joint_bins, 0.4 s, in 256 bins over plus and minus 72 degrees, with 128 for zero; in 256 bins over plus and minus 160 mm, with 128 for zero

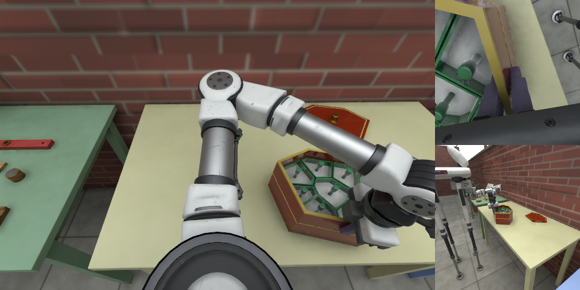R joints -4 98 84 136 84 91 -30, 400 -304 100, 8 -2 -100, -97 21 -8, 10. Torso joints 612. Base. Head 0 50. Camera 247 0 579, 65 0 -76, 0 -100 0

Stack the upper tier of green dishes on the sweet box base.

127 127 130 127 128 126 130 52 131 128 128 128 128 128
